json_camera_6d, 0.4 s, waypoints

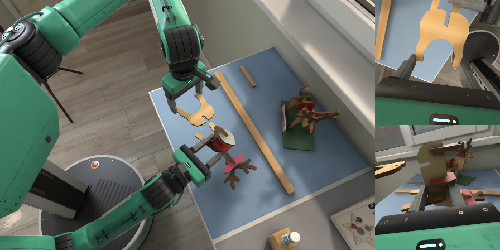R 85 57 728, 77 -58 28, 64 66 -40, 45. L -3 -73 735, 5 49 87, -76 58 -28, 86. Base. Camera 798, -6 -48 -88
{"right": {"position": [0.085, 0.057, 0.728], "rotation": [-0.049, -0.482, -0.875, 0.641, 0.657, -0.397], "gripper": 0.045}, "left": {"position": [-0.003, -0.073, 0.735], "rotation": [0.647, 0.648, -0.403, -0.761, 0.584, -0.282], "gripper": 0.086}, "base": [0.000, 0.000, 0.000]}

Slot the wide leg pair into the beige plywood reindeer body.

{"right": {"position": [0.084, 0.055, 0.728], "rotation": [-0.048, -0.485, -0.873, 0.629, 0.665, -0.404], "gripper": 0.035}, "left": {"position": [0.005, -0.063, 0.728], "rotation": [0.644, 0.648, -0.406, -0.763, 0.580, -0.285], "gripper": 0.076}, "base": [0.000, 0.001, -0.001]}
